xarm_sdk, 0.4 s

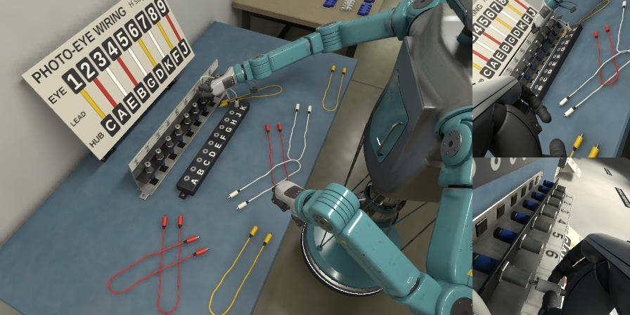R 716 -148 130, 88 -27 -39, 35 93 14, 1, tips 15 35 106, 18 57 109, 7 45 62. L 391 322 193, 0 0 -100, -70 71 0, 14, tips 17 -26 107, 17 -68 107, 6 -43 75. Base. Camera 455 705 909, 9 -59 -80, -99 -15 0
right.set_servo_cartesian([715.6, -148.3, 129.9, 160.4, 65.7, 141.6])
right.set_gripper_position(7)
right.move_thumb(14.8, 34.9, 105.6)
right.move_index(18.4, 56.5, 108.6)
right.move_middle(6.6, 44.9, 62.4)
left.set_servo_cartesian([391.0, 322.2, 193.5, -180.0, 0.0, -135.6])
left.set_gripper_position(127)
left.move_thumb(16.9, -26.1, 106.7)
left.move_index(17.4, -67.7, 107.3)
left.move_middle(6.5, -43.3, 74.5)
base.move(0.0, 0.0, 0.0)

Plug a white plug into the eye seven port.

right.set_servo_cartesian([715.1, -148.5, 135.1, 161.0, 65.6, 142.0])
right.set_gripper_position(0)
right.move_thumb(19.8, 55.9, 92.6)
right.move_index(23.3, 35.6, 93.9)
right.move_middle(6.6, 44.8, 62.4)
left.set_servo_cartesian([391.5, 322.0, 193.5, -180.0, 0.0, -135.6])
left.set_gripper_position(124)
left.move_thumb(16.8, -25.9, 106.6)
left.move_index(17.3, -67.8, 107.4)
left.move_middle(6.1, -43.4, 74.4)
base.move(0.0, -0.1, 0.0)
